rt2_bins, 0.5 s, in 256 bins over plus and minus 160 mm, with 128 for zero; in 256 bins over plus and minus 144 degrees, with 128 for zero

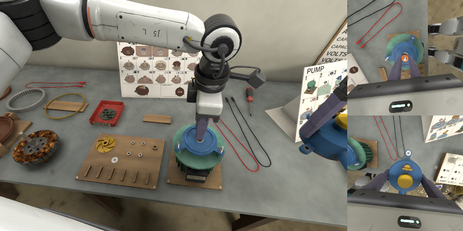R 451 -286 261, 0 0 -100, 15 -99 0, 108. L 427 17 194, 0 0 -100, -99 -14 0, 24. Base. Head 15 48. Camera 147 20 560, 65 18 -74, 26 -97 0

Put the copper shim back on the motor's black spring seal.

0 128 128 128 128 128 128 61 127 128 119 128 128 128 184 128 128 128 128 128
